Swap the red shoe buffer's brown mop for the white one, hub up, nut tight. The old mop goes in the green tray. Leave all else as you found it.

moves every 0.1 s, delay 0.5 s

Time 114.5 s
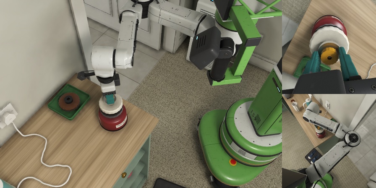C555 R470728402500600500542500409041e500677482

hold
R500499500
hold
hold
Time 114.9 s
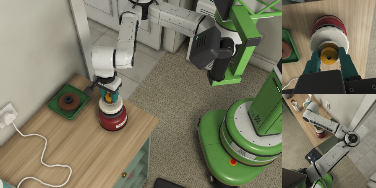C555 R470727402500600500592500460041e500678482

hold
hold
hold
hold
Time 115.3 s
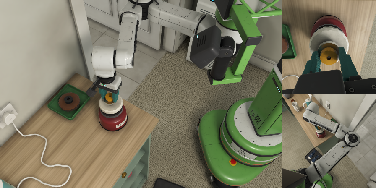C555 R470728402500600500593500462039e500679482

hold
R501500500500524500500
R501500500500548500500e500497500
R501500500500558500500
R501500500500558500500e500496500
R501500500500558500500
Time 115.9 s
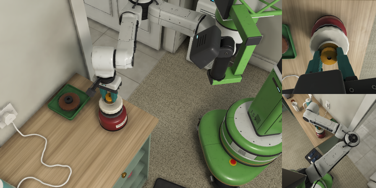C555 R470728402500600500593500462033e500679482

R501500500500559501500e501494501
R501500500500559501500
R501500500500559500500
R501500500500558500500e500495500
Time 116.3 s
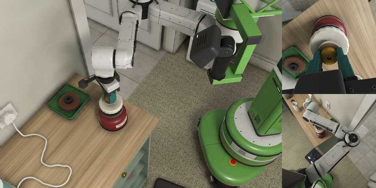C555 R470728402500600500540500408033e500678482

R501500500500558500500
R501500500500559500500e501492501
R501500500500559500500
R501500500500558500500
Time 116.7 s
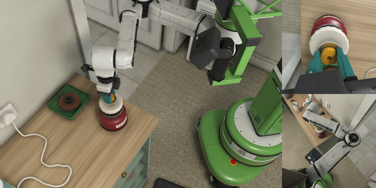C555 R470728402500600500456500410033e501676483

R501500500500558500500e501494501
R501500500500559500500
R501500500500559500500
R501500500500558500500e501494501
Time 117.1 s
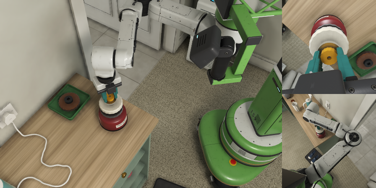C555 R470728402500600500406500465033e501674483

R501500500500558500500
R501500500500559500500e501492500
R501500500501557500500
R501500500501550500500
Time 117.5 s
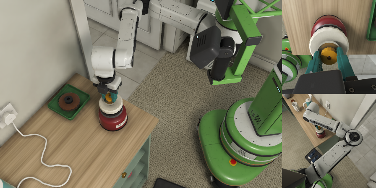C555 R470728402500600500418500558033e501672483

R501500500501541500500e501492500
R501500500501532500500
R501500500501525500500
R501500500501519500500
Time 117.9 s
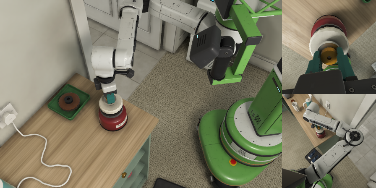C555 R470728402500600500490500599033e501669483

R501500500500516500500
R501500500500515500500
R501500500500514500500
R501500500500511500500
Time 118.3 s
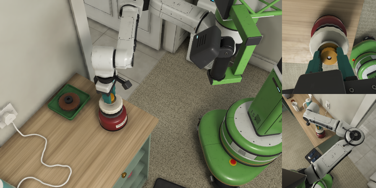C555 R470728402500600500539500592033e502667483

R501500500500508500500
R501500500500507500500
R500500500500507500500
R500500500500499500500
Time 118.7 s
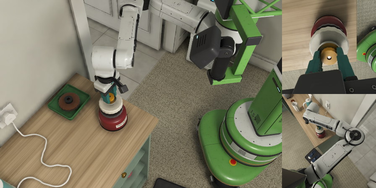C555 R470728402500600500557500582033e502666483

hold
hold
hold
hold
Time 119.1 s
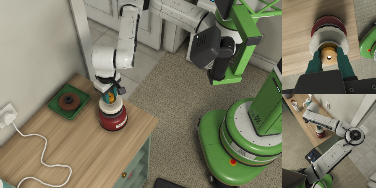C555 R470728402500600500563500577033e502666483

R500500500500499500512
hold
hold
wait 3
R501498500
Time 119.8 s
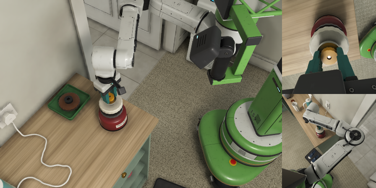C555 R470728402500600500563500578033e502666483

R501490500
R500479500500500500515
R502467501
R506459502
R515455505e511471505
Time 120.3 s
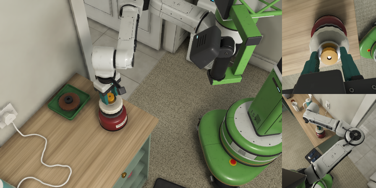C555 R470728402500600500562500578045e502666483

R524456507e515469509
R530463509
R530474509
R524490507
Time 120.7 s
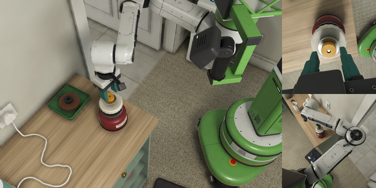C555 R471718402500600500562501578045e503660483

R517502505501500499500
R508505503
R503502501
hold
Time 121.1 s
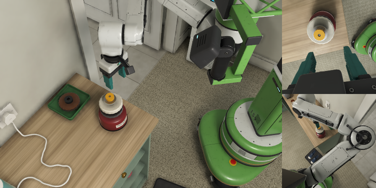C555 R481701406499600499562501578060e510649488

hold
hold
hold
hold
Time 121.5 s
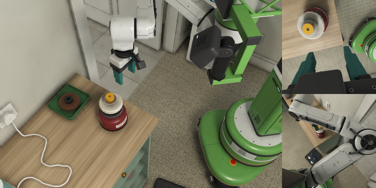C555 R487700407500600500562500578060e511649490

hold
hold
hold
hold
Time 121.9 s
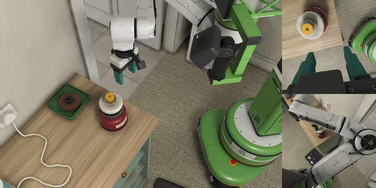C555 R487700407500600500562500578060e511649490

hold
hold
hold
hold
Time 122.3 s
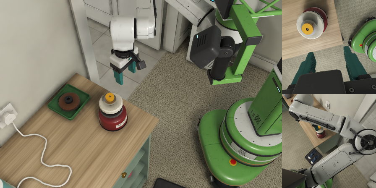C555 R487700407500600500562500578060e511649490

done
